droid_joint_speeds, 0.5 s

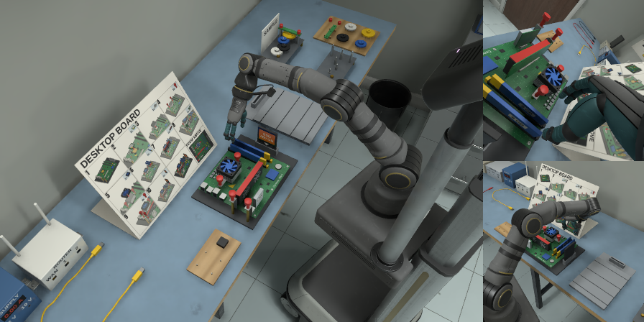R joints -27 42 -25 68 53 84 -110, 510 205 118, 0 0 -100, -27 96 0, 54, tips 13 6 105, 20 73 105, 5 73 105. Torso joints 522. Base. Camera -177 807 1157, 45 -41 -79, -67 -74 0

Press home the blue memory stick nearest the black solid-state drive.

[-0.18, -0.71, -0.12, 0.63, -0.21, -0.20, 0.34, 0.23, 0.000, 0.000, 0.000, 0.000, 0.000, 0.000, 0.000, 0.000, 0.000, 0.000, 0.000, 0.000, 0.000]
